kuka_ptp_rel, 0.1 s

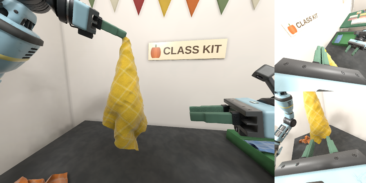R joints 130 59 -62 117 -61 37 -12, 517 -104 281, 34 93 -18, 94 -34 0, 40. L joints 153 32 -47 80 -86 70 -22, 567 110 511, 61 -76 -21, -73 -44 -53, 1. Torso joints 217. Base. Head 9 9. Camera 263 14 374, 98 15 -15, 15 -99 0

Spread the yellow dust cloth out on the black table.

L: PTP_REL {A1 -0.42, A2 -0.15, A3 0.65, A4 -0.71, A5 1.12, A6 0.39, A7 -4.94}
L: GRIP(0.0)
